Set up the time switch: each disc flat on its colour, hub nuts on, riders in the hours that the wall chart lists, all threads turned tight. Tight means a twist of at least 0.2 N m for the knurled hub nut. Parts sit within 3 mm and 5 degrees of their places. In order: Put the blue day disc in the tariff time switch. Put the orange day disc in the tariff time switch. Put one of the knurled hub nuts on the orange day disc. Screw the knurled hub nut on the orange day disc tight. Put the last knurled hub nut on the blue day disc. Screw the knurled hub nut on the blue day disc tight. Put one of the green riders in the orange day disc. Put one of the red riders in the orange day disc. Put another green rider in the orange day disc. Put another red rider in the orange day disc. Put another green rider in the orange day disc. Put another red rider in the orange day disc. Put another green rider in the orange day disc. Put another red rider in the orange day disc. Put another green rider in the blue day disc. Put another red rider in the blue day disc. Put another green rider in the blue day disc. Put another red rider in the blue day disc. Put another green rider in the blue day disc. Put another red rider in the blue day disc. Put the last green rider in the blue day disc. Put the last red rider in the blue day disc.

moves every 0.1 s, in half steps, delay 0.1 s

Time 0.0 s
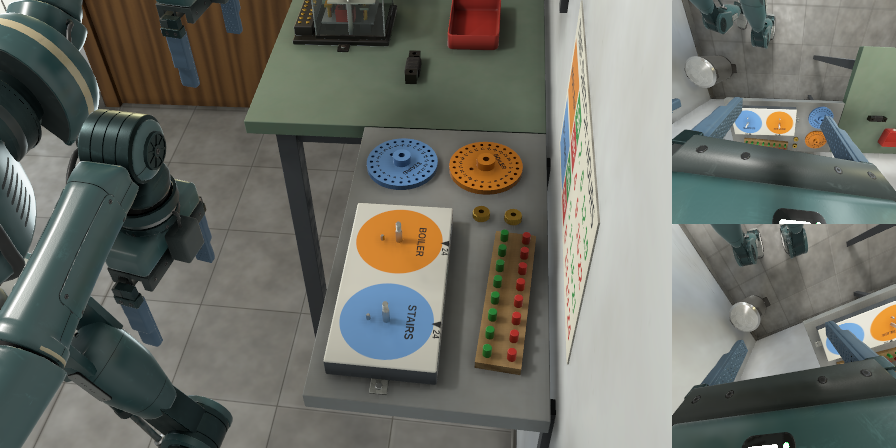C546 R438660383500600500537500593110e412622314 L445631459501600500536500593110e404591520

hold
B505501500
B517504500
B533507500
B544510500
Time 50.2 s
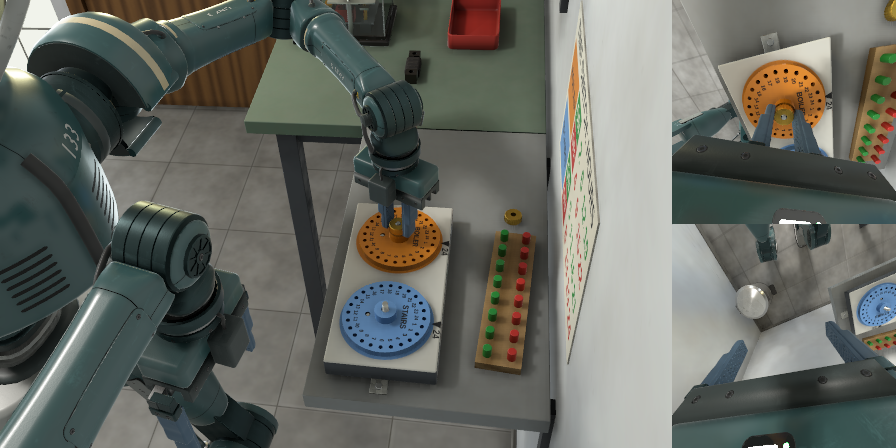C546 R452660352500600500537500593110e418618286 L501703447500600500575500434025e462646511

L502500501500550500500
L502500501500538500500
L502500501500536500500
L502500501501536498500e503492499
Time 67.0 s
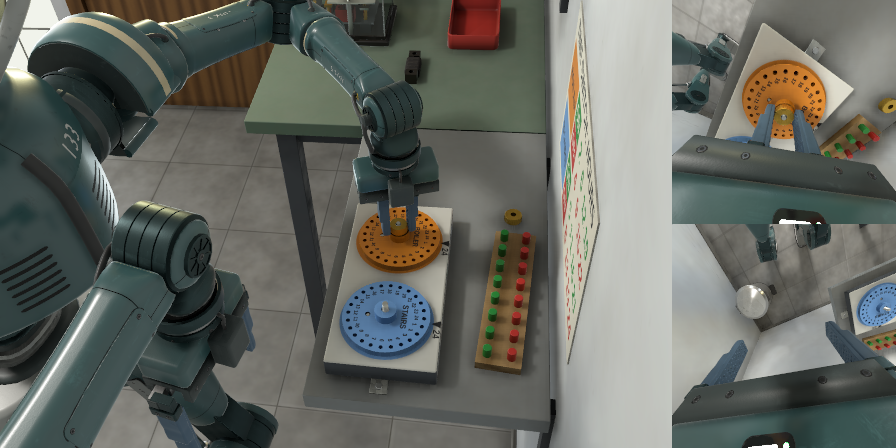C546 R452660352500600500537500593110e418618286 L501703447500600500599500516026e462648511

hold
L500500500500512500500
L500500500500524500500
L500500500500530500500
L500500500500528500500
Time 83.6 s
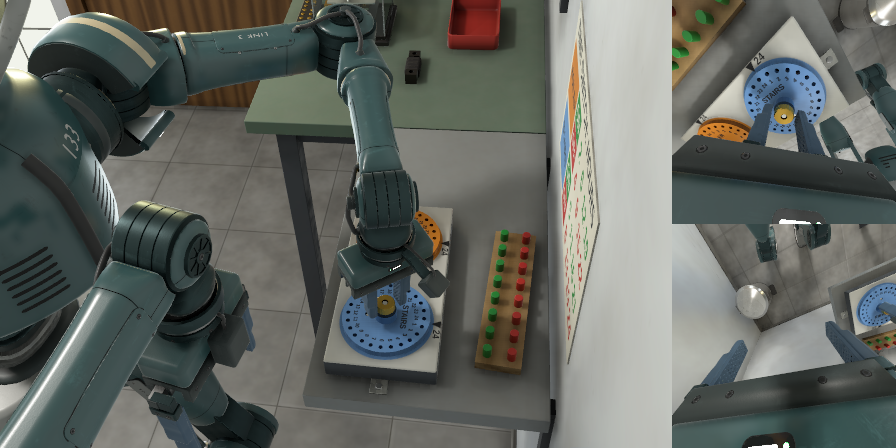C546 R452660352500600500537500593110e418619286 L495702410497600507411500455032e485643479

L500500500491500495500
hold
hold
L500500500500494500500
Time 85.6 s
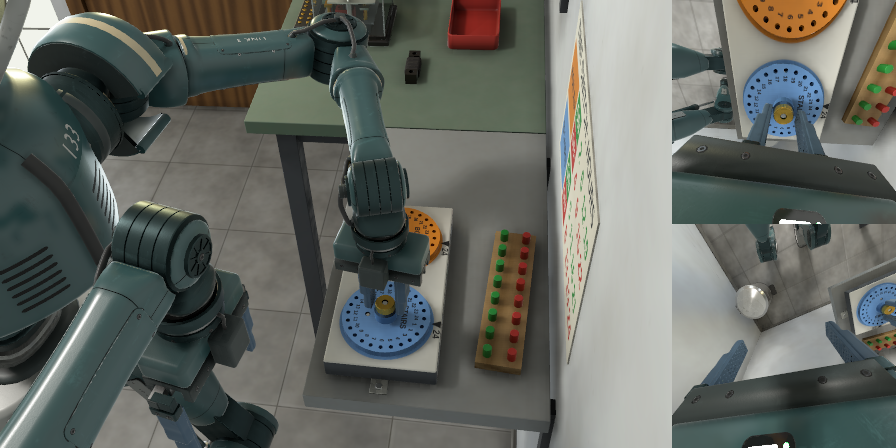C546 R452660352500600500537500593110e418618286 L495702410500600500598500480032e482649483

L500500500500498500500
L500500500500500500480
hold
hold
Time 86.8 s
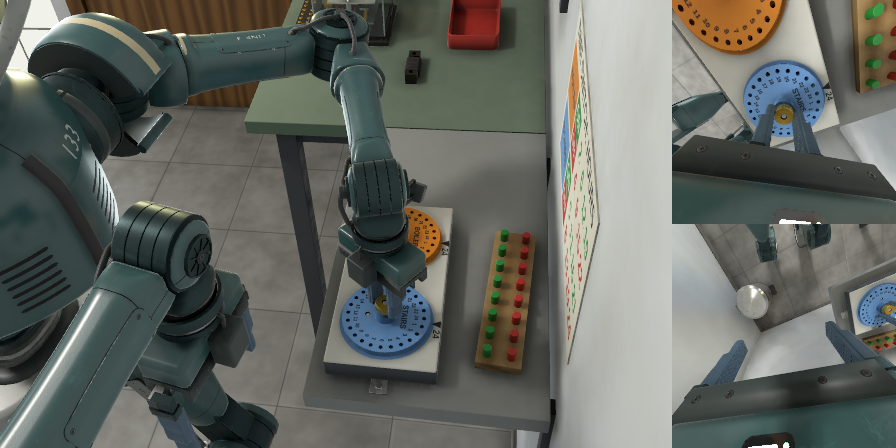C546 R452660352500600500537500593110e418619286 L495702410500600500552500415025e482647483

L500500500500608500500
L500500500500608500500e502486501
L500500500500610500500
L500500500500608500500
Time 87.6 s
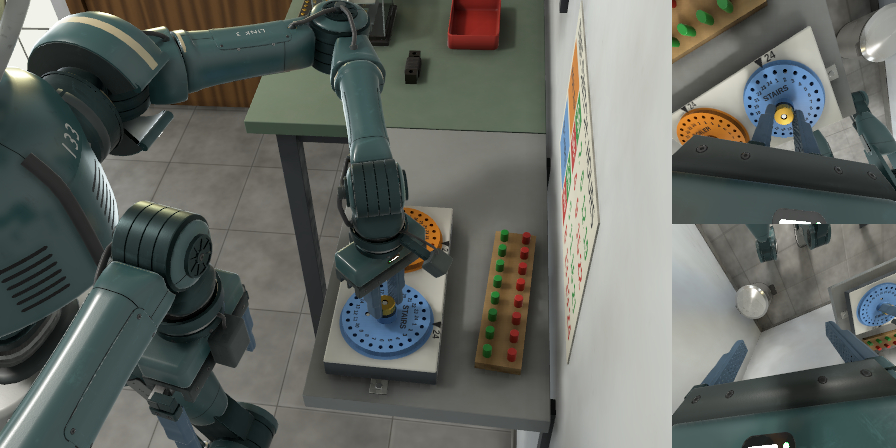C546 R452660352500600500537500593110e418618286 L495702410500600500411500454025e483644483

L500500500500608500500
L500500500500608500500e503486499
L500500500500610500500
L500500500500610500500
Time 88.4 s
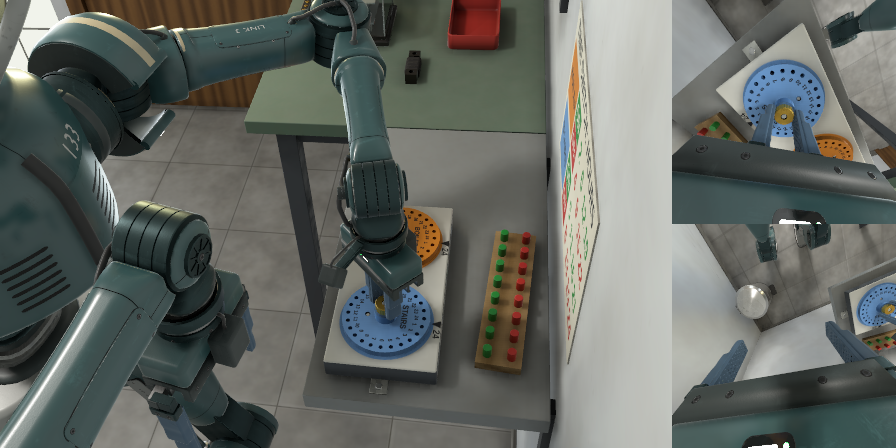C546 R452660352500600500537500593110e418618286 L495702410501600500461500592025e483641483

L500500500502608501500
L500500500500610500500e502486501
L500500500500610500500
L500500500502608501500
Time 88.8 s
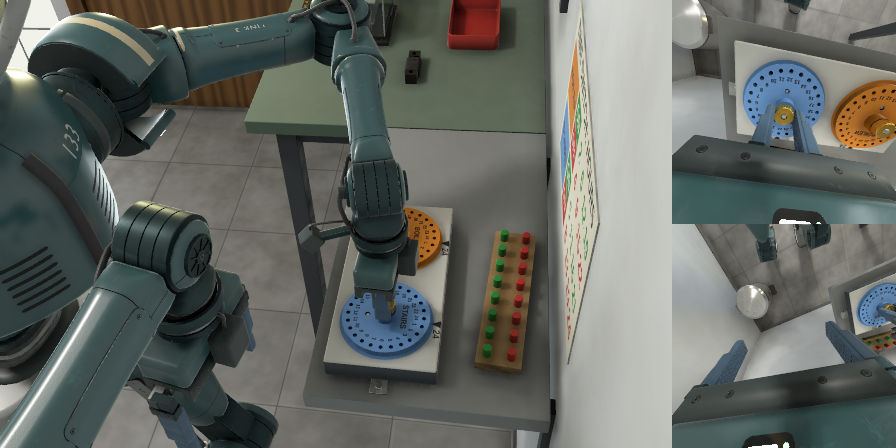C546 R452660352500600500537500593110e418619286 L495702410500600500532500595025e483640483

L500500500500608500500
L500500500500600500510
L500500500502562501508
L500500500500522500500
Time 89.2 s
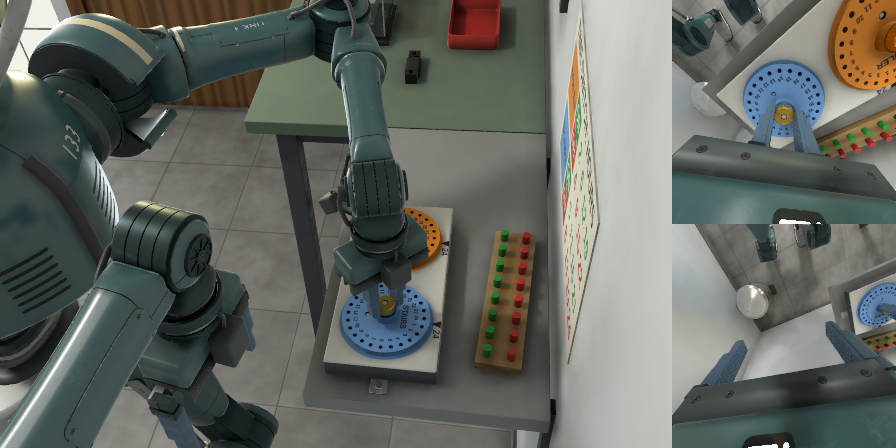C546 R452660352500600500537500593110e418619286 L495702410500600500592500538030e484639483

L500500500500504500500
L500500500500492500500
L500500500500454500500
L500500500500414500500
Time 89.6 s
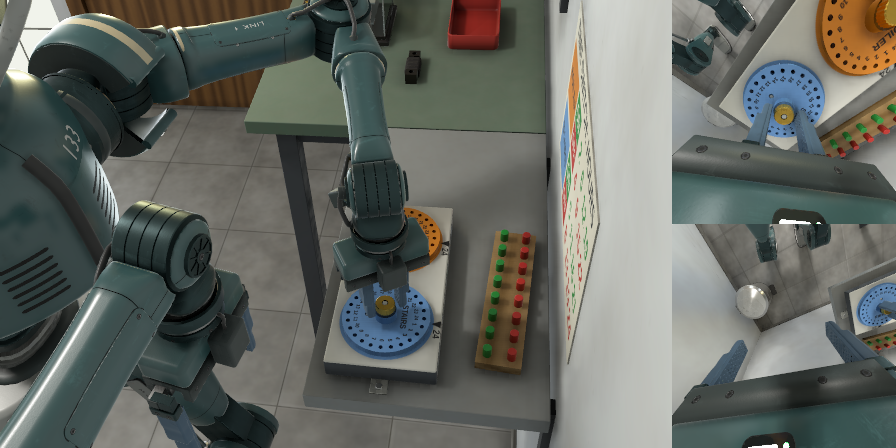C546 R452660352500600500537500593110e418619286 L495702410500600500593500536033e484639483

L500500500500394500500
L500500500500392500500e500498500
L500502500500392500500
L500500500500392500500
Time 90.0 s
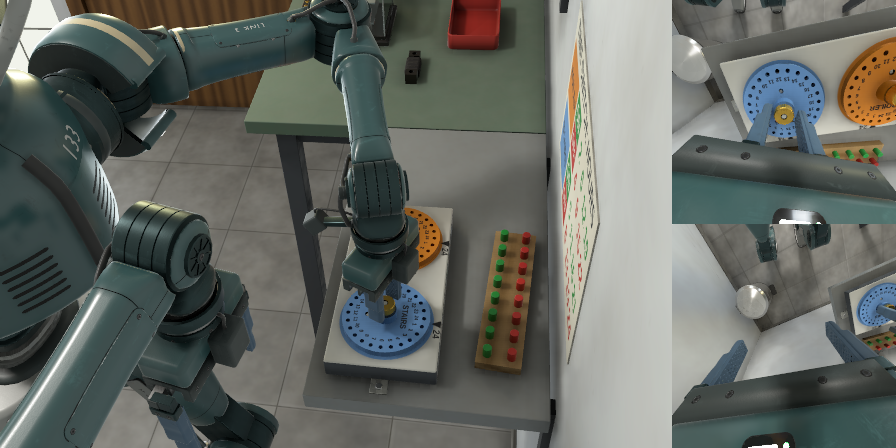C546 R452660352500600500537500593110e418619286 L495702410500600500545500589033e484640483

L500500500500392500500
L500500500501392498500
L500500500501392498500
L500500500500392500500
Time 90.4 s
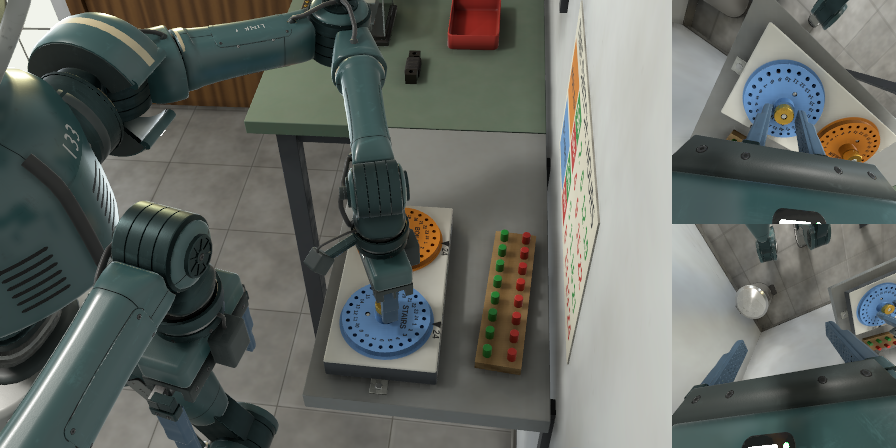C546 R452660352500600500537500593110e418619286 L495702410500600500456500590033e483642483

L500500500500390500500
L500500500500392500500
L500500500500392500500e500498500
L500500500501392498500
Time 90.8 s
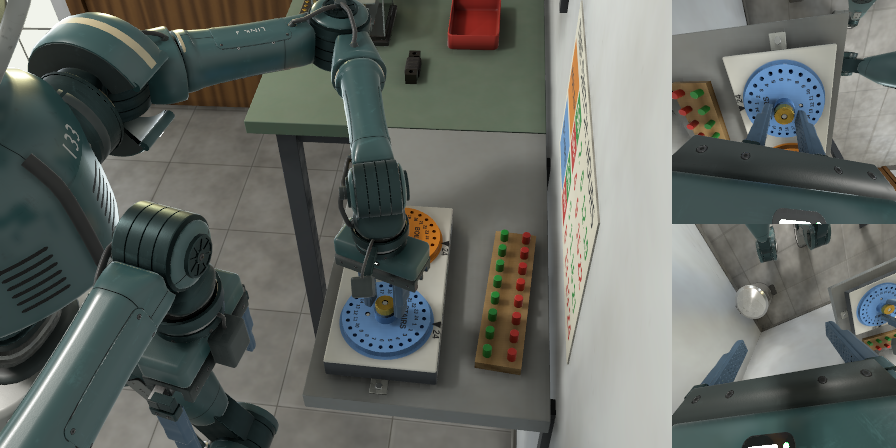C546 R452660352500600500537500593110e418618286 L495703410500600500404500529033e483643483

L500500500501392498500
L500500500500392500500
L500500500500390500500
L500500500500390500500
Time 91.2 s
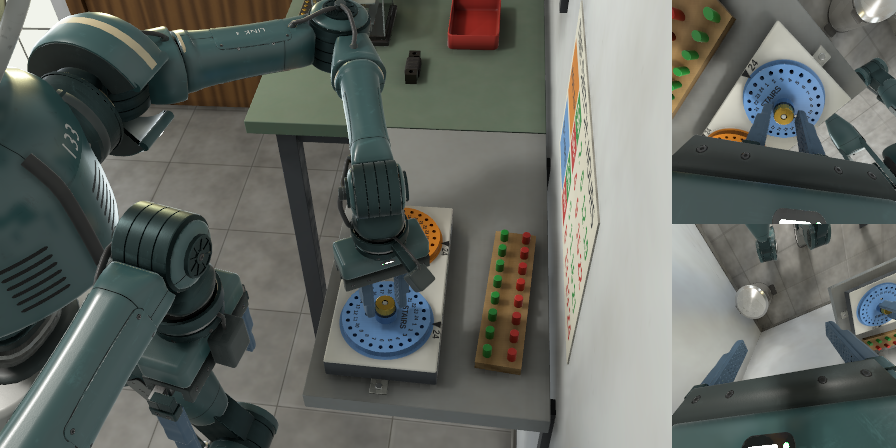C546 R452660352500600500537500593110e418618286 L495702410500600500409500459033e483644483

L500500500501392498500
L500500500501392498500
L500500500500392500500e500500500
L500500500500392500500
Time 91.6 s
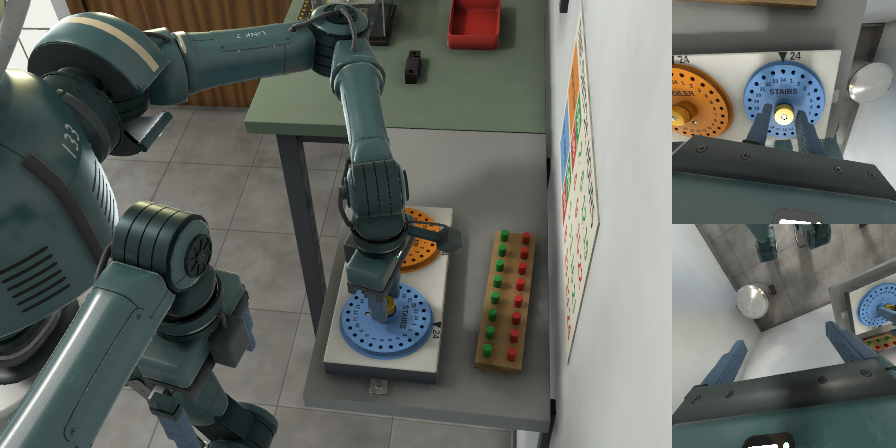C546 R452660352500600500537500593110e418618286 L495702410500600500469501405033e482646483

L500500500500392500500
L500500500500392500500
L500500500500392500500
L501500498500392500500
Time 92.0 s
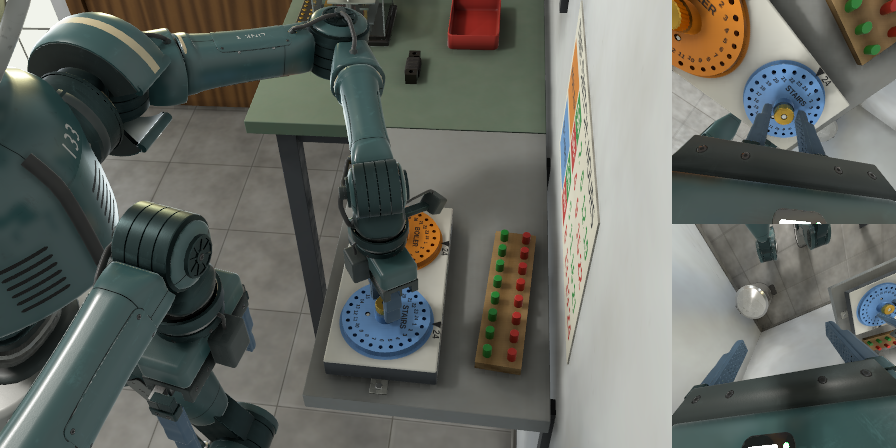C546 R452660352500600500537500593110e418618286 L495702410500600500557500418033e482648484

L501500498501392498500
L500500500501400498500
L500500500500438500500
L500500500499478502500
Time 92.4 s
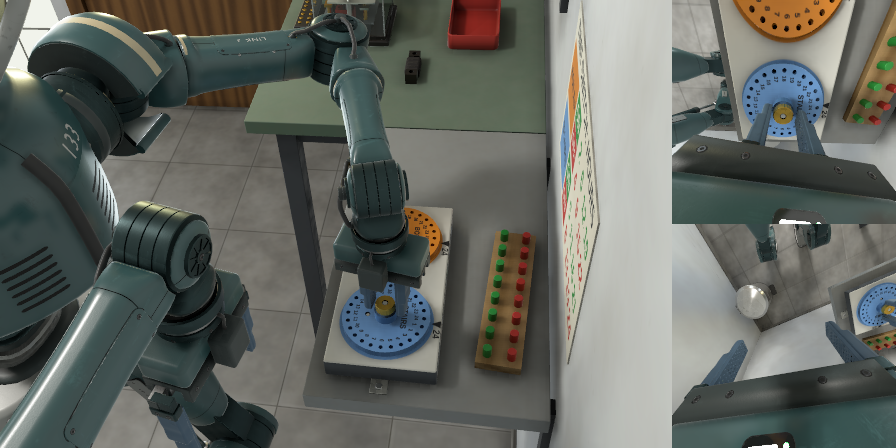C546 R452660352500600500537500593110e418618286 L495702410501600500596499473033e482649483

hold
L500500500500500500480
hold
hold
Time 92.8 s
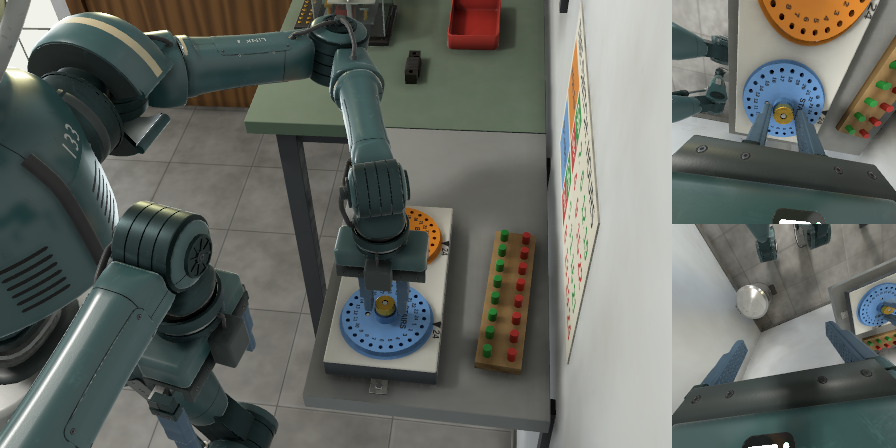C546 R452660352500600500537500593110e418618286 L495703410500600500599500483032e482650483

hold
hold
hold
L500500500500546500500e503490499
L500500500500592500500
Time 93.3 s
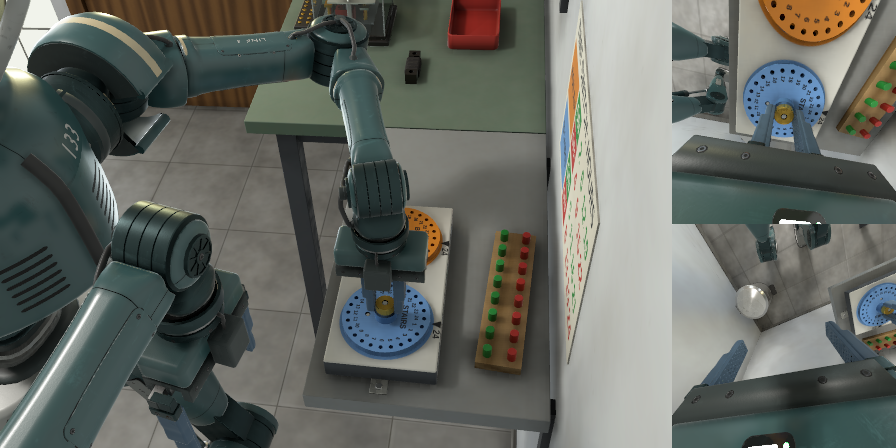C546 R452660352500600500537500593110e418618286 L495703410500600500598500479025e482649483

L500500500500608500500
L500500500500608500500
L500500500500606500500
L500500500500608500500e502488501
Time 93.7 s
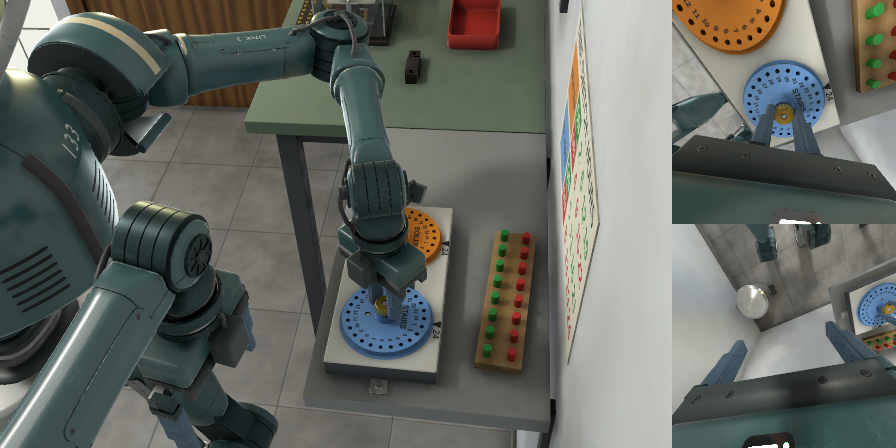C546 R452660352500600500537500593110e418618286 L495703410500600500552500415025e482647483

L500500500500608500500
L500500500500608500500
L500500500499608502500
L500500500499608502500
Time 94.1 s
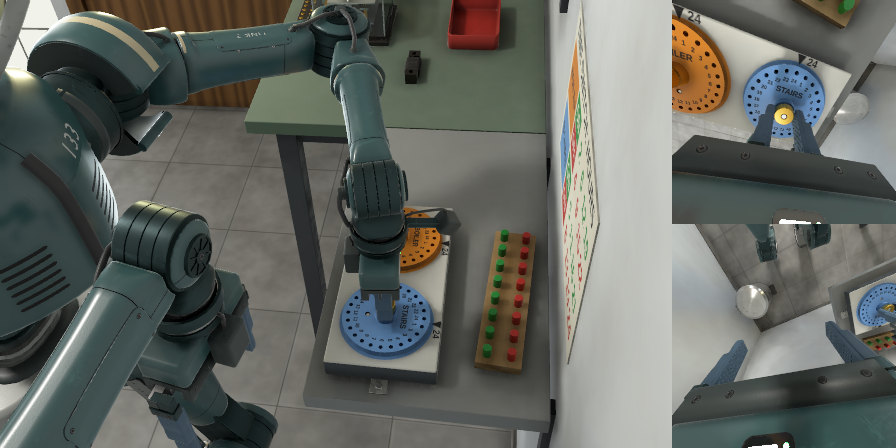C546 R452660352500600500537500593110e418618286 L495703410501600500483500401025e482646483

L500500500500608500500
L500500500500608500500e503488499
L500500500500608500500
L500500500500608500500
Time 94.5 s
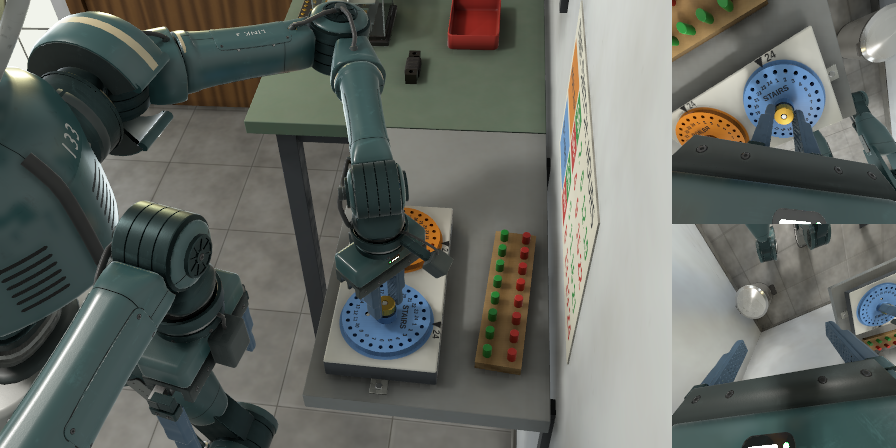C546 R452660352500600500537500593110e418618286 L495703410500600500417500445025e483644483

L500500500499608502500
L500500500499608502500
L500500500500608500500
L500500500500608500500
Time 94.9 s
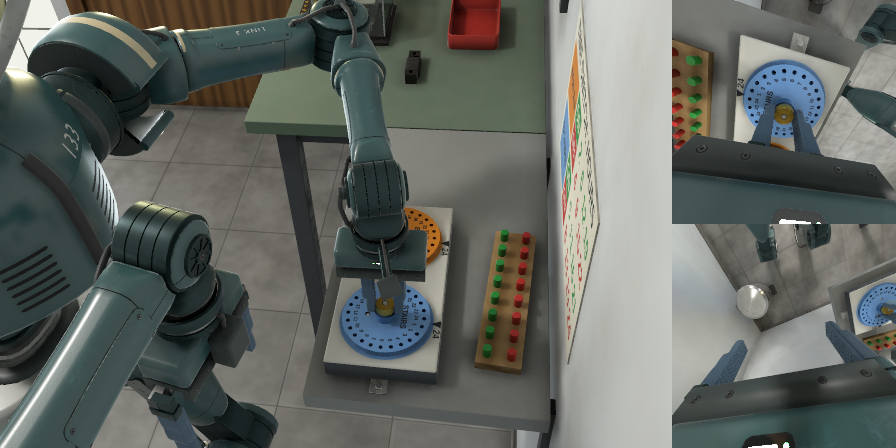C546 R452660352500600500537500593110e418618286 L495703410500600500403500524025e483643483

L500500500500608500500e502486501
L500502500500608500500
L500502500502608501500
L500502500502608501500
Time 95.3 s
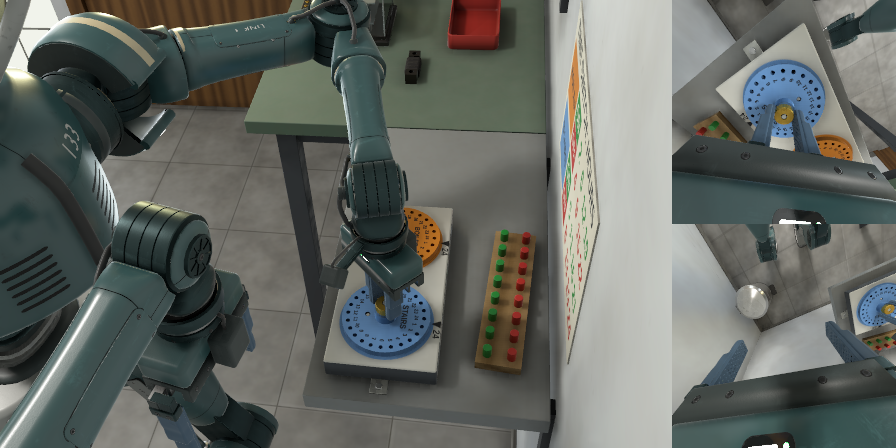C546 R452660352500600500537500593110e418618286 L495703410501600500451500587025e483641483

L500502500499608502500
L500502500499608502500
L500502500500608500500
L500502500500608500500
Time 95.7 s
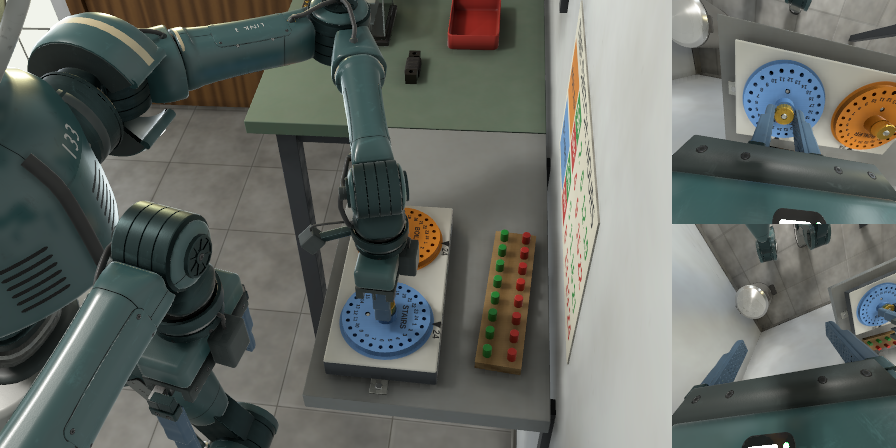C546 R452660352500600500537500593110e418618286 L495703410500600500540500592025e483640483

L500502500500608500500e501490496
L500502500500602500510
L500502500500562500507
L500500500502522501500
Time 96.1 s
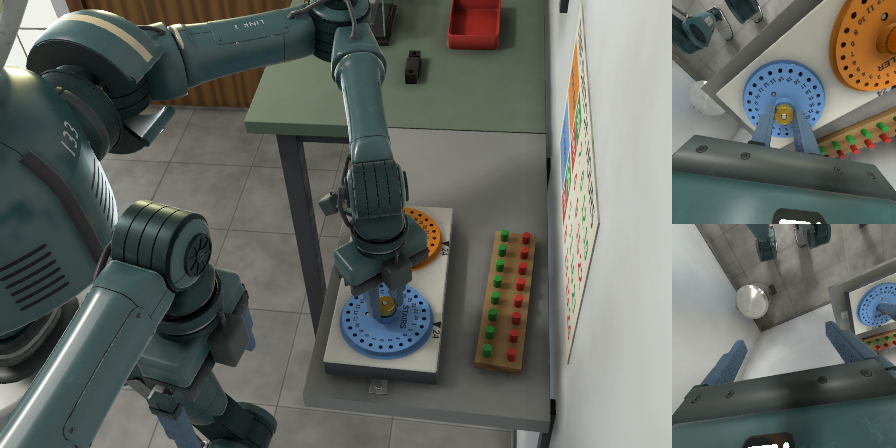C546 R452660352500600499537500593110e418618286 L495703410500600500592500540031e483639483

hold
L500500500500492500500
L500500500500454500500
L500500500500414500500
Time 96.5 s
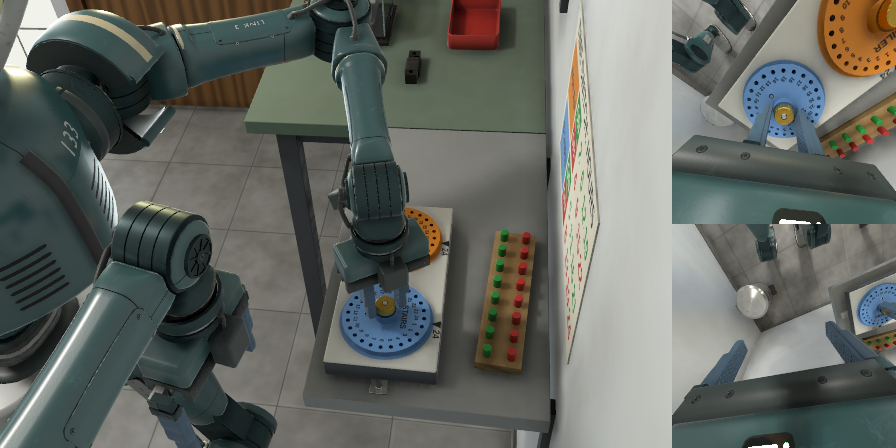C546 R452660352500600500537500593110e418618286 L495703410500600500591500542032e484639483

L500500500500396500500
L502500501501392498500
L500500500501390498500e500502500
L500500500500392500500
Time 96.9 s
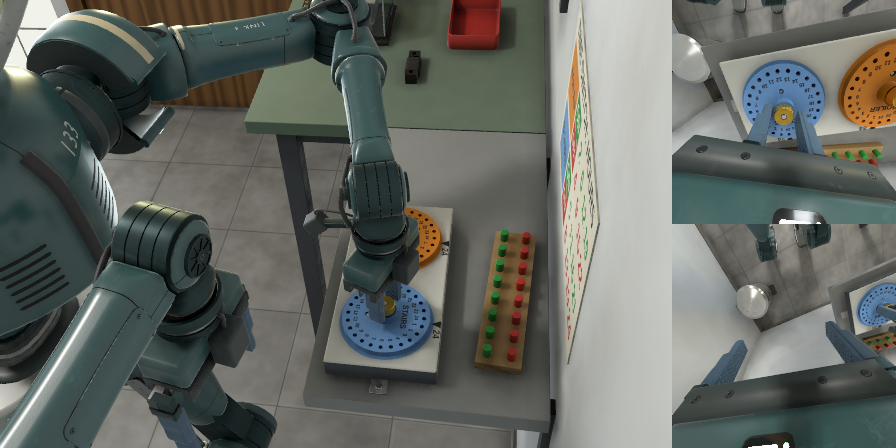C546 R452660352500600500537500593110e418618286 L495703410500600501535499594032e483641483

L500500500500392500500
L500500500500392500500
L500500500501392498500
L500500500501390498500e500502500
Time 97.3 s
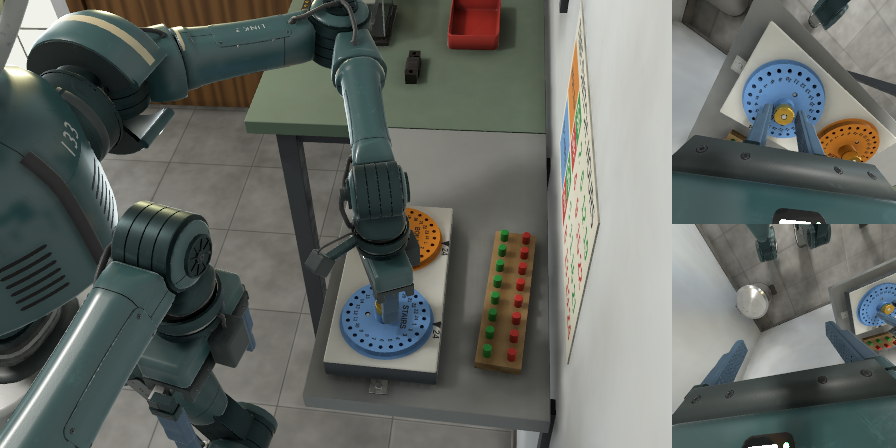C546 R452660352500600500537500593110e418618286 L495703410500600501455499589032e483642483

L498500499498392499500
L500500500498392499500
L500500500500392500500
L500500500500392500500
